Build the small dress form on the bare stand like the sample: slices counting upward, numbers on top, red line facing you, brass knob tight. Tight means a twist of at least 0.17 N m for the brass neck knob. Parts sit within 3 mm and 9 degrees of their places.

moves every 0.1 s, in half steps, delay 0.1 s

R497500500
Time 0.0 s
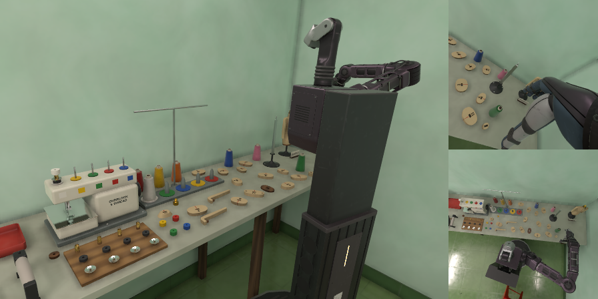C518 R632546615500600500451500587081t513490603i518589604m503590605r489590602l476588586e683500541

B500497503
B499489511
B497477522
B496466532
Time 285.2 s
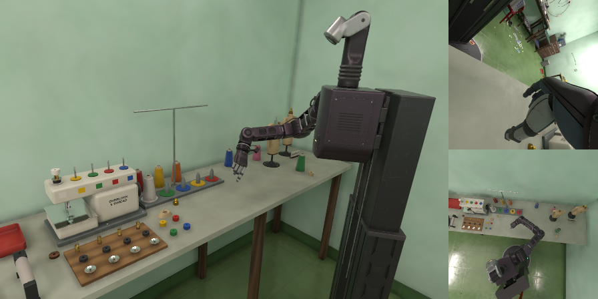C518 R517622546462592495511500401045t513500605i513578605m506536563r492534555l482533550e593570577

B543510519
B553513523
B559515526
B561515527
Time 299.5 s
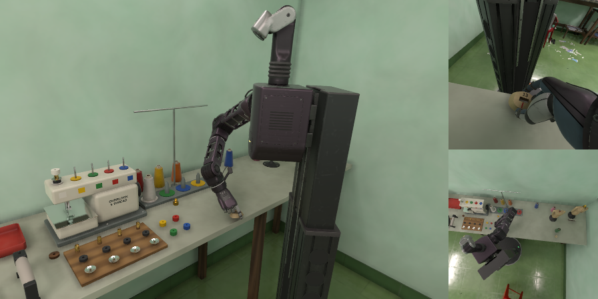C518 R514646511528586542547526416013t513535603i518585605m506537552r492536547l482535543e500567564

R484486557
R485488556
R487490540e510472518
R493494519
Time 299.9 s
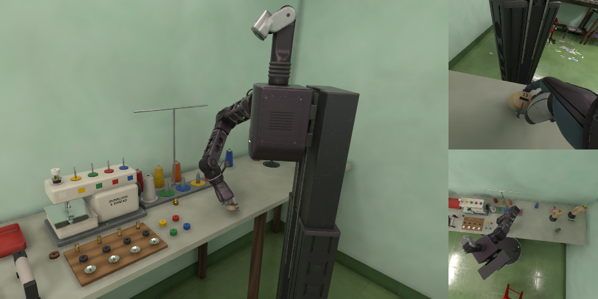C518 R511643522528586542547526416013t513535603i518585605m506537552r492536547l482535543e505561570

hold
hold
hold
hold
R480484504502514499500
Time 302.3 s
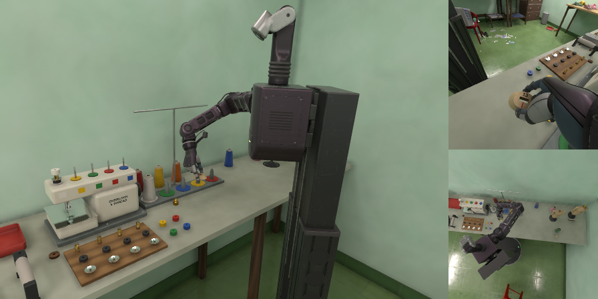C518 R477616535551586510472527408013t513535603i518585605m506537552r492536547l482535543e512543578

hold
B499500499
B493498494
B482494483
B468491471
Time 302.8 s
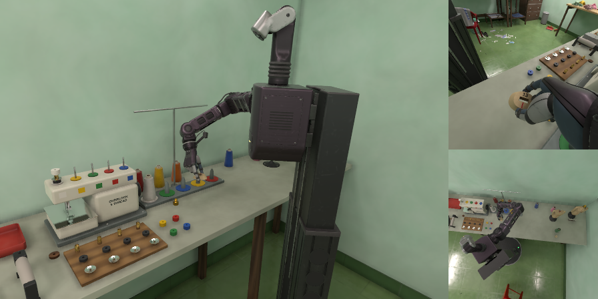C518 R478616535551586509471527408013t513535603i518585605m506537552r492536547l482535543e514543578

R513496502500500503500 B456488461
B447486453
B441484446
B439484444
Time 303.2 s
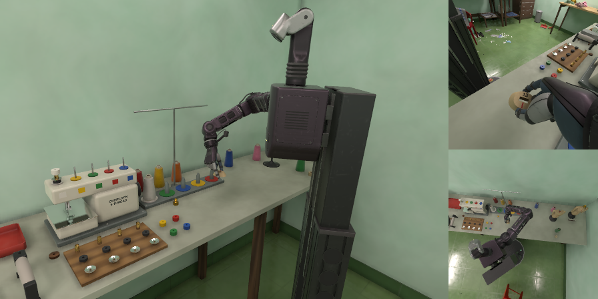C518 R509616548551586503460527413013t513535603i518585605m506537552r492536547l482535543e556543587

B441485446
B446486451
B453488457
B462490465
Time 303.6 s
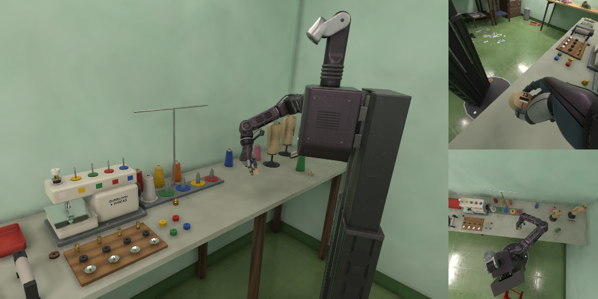C518 R544616558551586496448527419013t513535603i518585605m506537552r492536547l482535543e589543590

B475493477
B489496489
B498495493
B502487486
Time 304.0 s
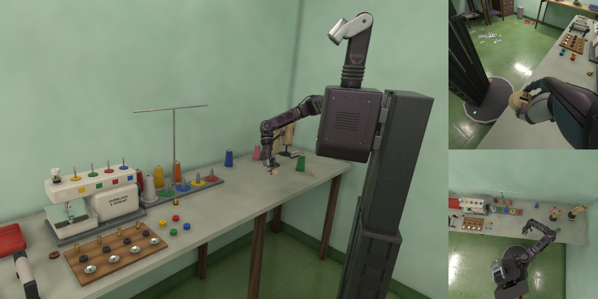C518 R563616560550586492442527423013t513535603i518585605m506537552r492536547l482535543e610543589

B502475474
B501464463
B500455454
B500450449
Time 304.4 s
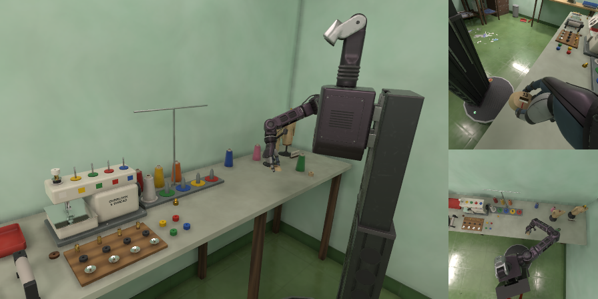C518 R571616572550586489437527428013t513535603i518585605m506537552r492536547l482535543e621543597

B501448446
B501449446
B500452449
B500457455
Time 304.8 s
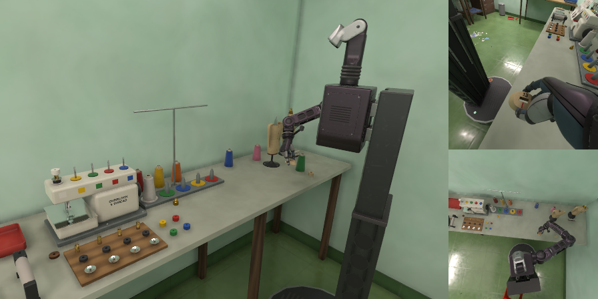C518 R597616597547586481426527438013t513535603i518585605m506537552r492536547l482535543e650543613

B501465464
B501477476
B500488487
hold
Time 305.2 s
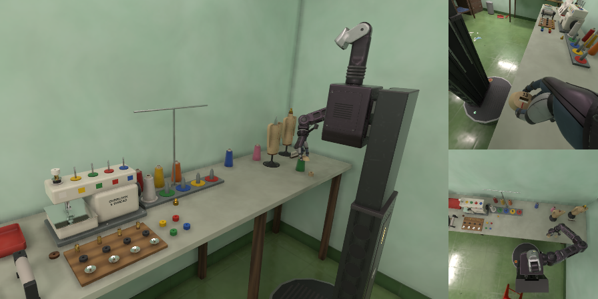C518 R618616612545586475419527447013t513535603i518585605m506537552r492536547l482535543e673543622

hold
hold
hold
hold
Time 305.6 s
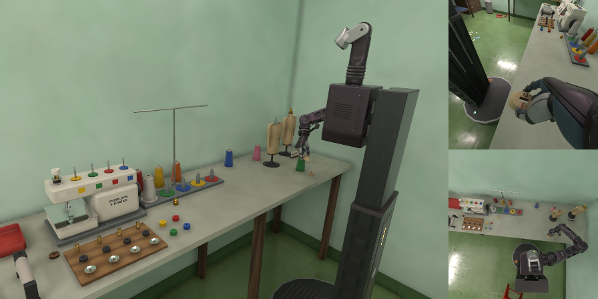C518 R618616611545586476419527447013t513535603i518585605m506537552r492536547l482535543e673543622

hold
hold
R497496500500502500500
R487478519500518500500
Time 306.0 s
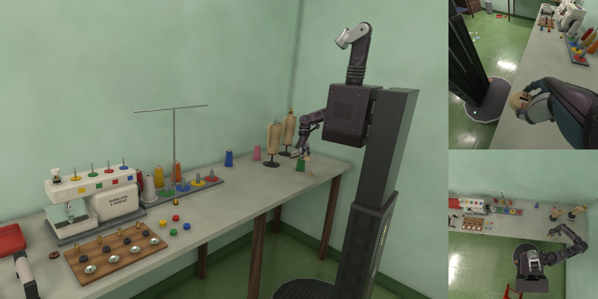C518 R618616611545586475419527447013t513535603i518585605m506537552r492536547l482535543e673543622

R476456540500534500500
R467436556502550499500
R462426566502560499500
R459418571500564500500
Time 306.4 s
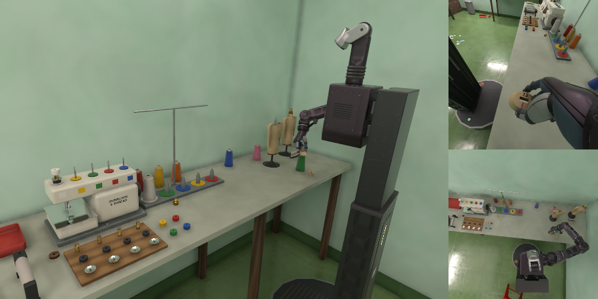C518 R614609618539586467410527465013t513535603i518585605m506537552r492536547l482535543e674541622

R456416574500564500500
R456416574500562500500
R453418573500558500500
R453420573500558500500
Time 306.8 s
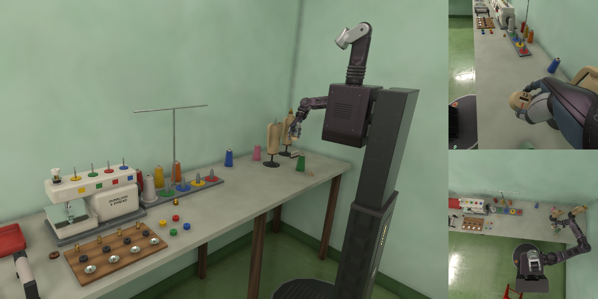C518 R605592632521586453404528507013t513535603i518585605m506537552r492536547l482535543e675537622

R454422575502558499500
R455424579502558499500
R454430583500560500500e461478516
R453440586500560500500e458476516
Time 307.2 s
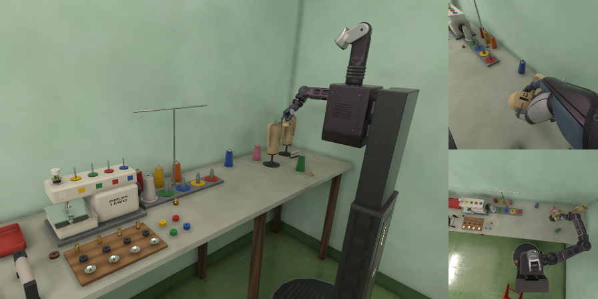C518 R595577648502586448414528544013t513535603i518585605m506537552r492536547l482535543e670534624

R456452584500558500500
R466474564502546499500
R478494541502532499500
R487502519
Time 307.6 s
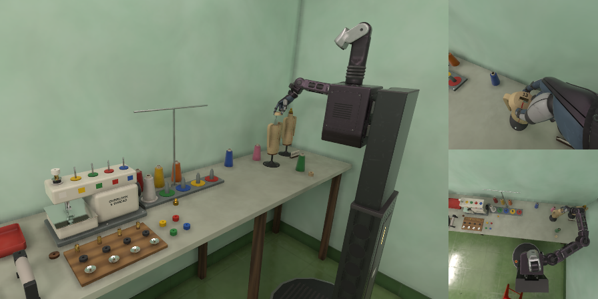C518 R586567666481585451439529574013t513535603i518585605m506537552r492536547l482535543e660530627

R497502505501506502500
R500500497
hold
R499498496502500499500
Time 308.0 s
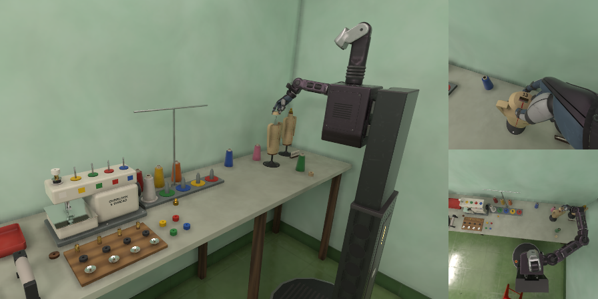C518 R585567667479585453442528577013t513535603i518585605m506537552r492536547l482535543e660530627

hold
hold
R500510497
R502522496
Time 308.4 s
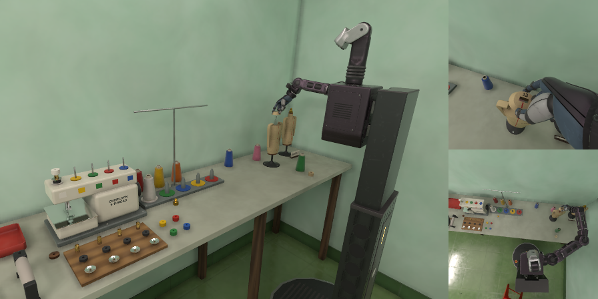C518 R585567667479586453443528577013t513535603i518585605m506537552r492536547l482535543e659530627

R502530496503500500500
R500530497
R500528497
R500528497
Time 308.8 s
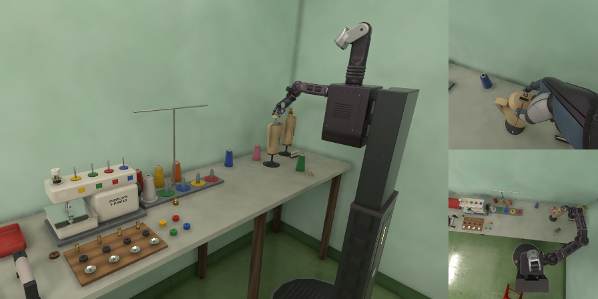C518 R585573667479586454443527577013t513535603i518585605m506537552r492536547l482535543e660532627

R500528497
R500528497
R500528497
R500526497
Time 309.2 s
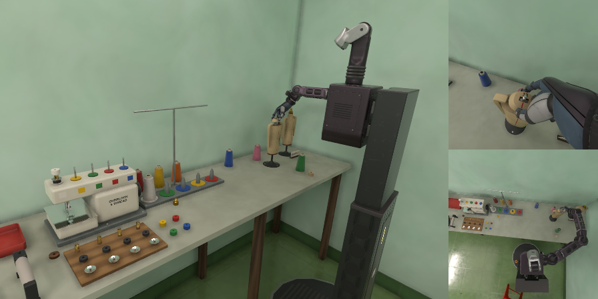C518 R585579667479586454443527577013t513535603i518585605m506537552r492536547l482535543e660535627

R500516497
hold
hold
hold
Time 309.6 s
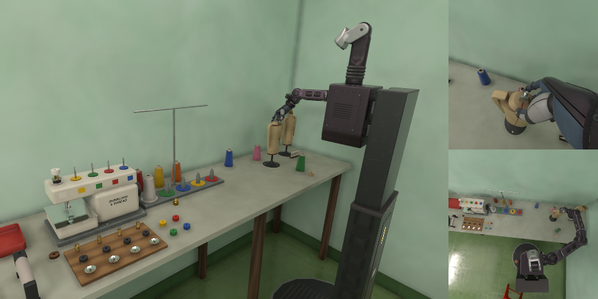C518 R585582667479586454443527577013t513535603i518585605m506537552r492536547l482535543e660535627

hold
hold
R499496496
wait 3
R500498497498500501500t501503499i500498500
R499500498t500499500i500499500
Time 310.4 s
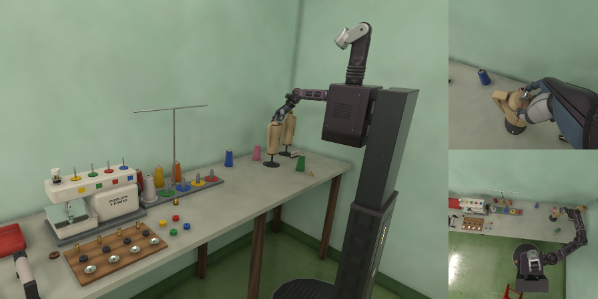C518 R585582667479586454443527577013t513536603i518585605m506537552r492536547l482535543e660535627

R499500498497502503500t500498500i500502500
R498500501t500496500i500504500
R498500501t500482501i499506499m500499502r500500501l500499501
R497500500502498499500t500463501i497502499m500499506r500497503l500500503
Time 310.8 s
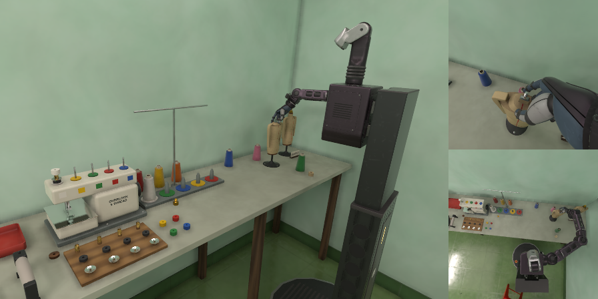C518 R585582668477585453443528577017t513533603i518589604m506537552r492536547l482535543e660536627

R496490498503498497500t500466501i496499500m500499507r500499504l500499503
R497480497r500498504l500499505
R499474496502500499500t500491499i498501500m500500504r500499505
R500476497i499500500l500500501
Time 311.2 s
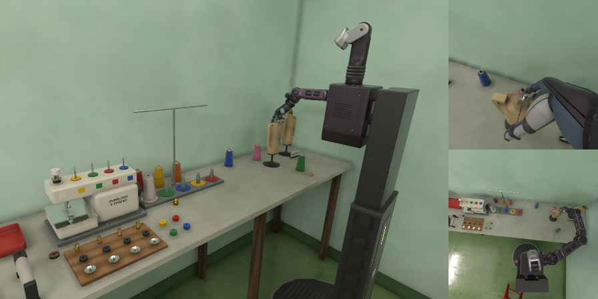C518 R584581668479586453442528577052t513497605i514588604m506536559r492534551l482534547e659535627

R500482497i499496501l500500501
Ri499496501m500501501r500500501l500499502
hold
hold
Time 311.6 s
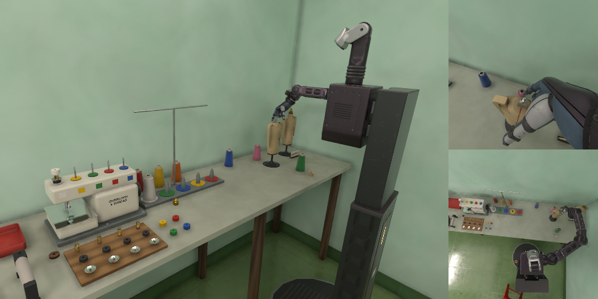C518 R584577668479586454443528577054t513494605i513585605m506537562r492533555l482533550e659534627

R524486506502496499500t500505500i500493500
R552480510503490500500t500511500i500487500
R580496507506478500500
R595528493508466501500t500507499i500495500
